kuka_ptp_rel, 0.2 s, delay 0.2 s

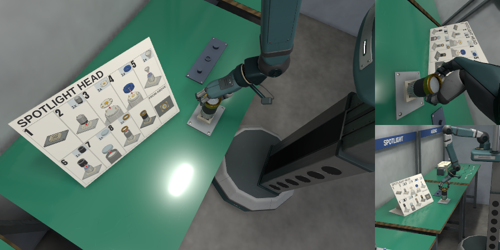R joints -24 71 129 -60 -19, 391 148 133, 14 -16 -98, 78 63 1, 53, tips 15 11 124, 24 79 125, 6 79 125. Torso joints 908. Camera 345 534 757, 11 -39 -92, -89 -45 8

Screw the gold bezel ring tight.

PTP_REL {A1 1.69, A2 3.31, A3 0.44, A4 -6.87, A5 20.65}
GRIP(38.4)
